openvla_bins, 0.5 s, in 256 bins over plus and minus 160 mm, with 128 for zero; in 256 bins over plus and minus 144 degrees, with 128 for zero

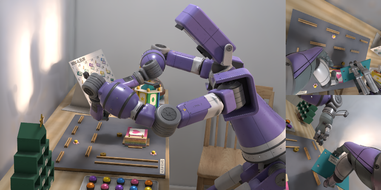R -123 36 1882, -47 83 30, -77 -22 -60, 86, tips 15 -2 124, 24 100 126, 7 98 125, -10 43 55. L -137 61 1790, 53 10 84, 51 -83 -22, 6, tips 17 -32 107, 18 -63 108, 7 -44 74, -10 -40 66. Base. Camera 763, 6 -96 -28

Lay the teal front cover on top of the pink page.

170 155 132 128 147 125 189 128 128 128 128 128 128 128 128 128 128 128 128 133 135 106 123 142 155 17 128 128 128 128 128 128 128 128 128 128 128 128 128 128 128
